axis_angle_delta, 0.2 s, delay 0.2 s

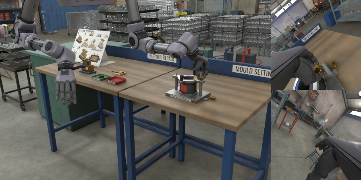R 282 -264 142, 26 -14 -95, 87 -40 30, 96, tips 15 -12 123, 26 105 124, 5 106 125, -16 106 122, -40 102 103. L 396 413 127, 0 0 -100, 5 -100 0, 22, tips 15 -29 124, 22 -67 125, 5 -65 125, -11 -40 65, -27 -38 59. Base. Camera 1282 -689 552, -75 57 -33, 61 79 -4

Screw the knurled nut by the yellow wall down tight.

right position: 0.0 0.0 0.0
left position: 0.0 -0.1 0.0; rotation: 0.00 0.01 -1.00 47.3; gripper: 0.5; thumb: 0.4 -3.6 -1.7; index: -0.2 2.1 -0.8; middle: 0.0 1.6 -0.8; ring: 0.0 0.0 -0.5; little: 0.0 0.0 -0.3
base: 0.0 0.0 0.0
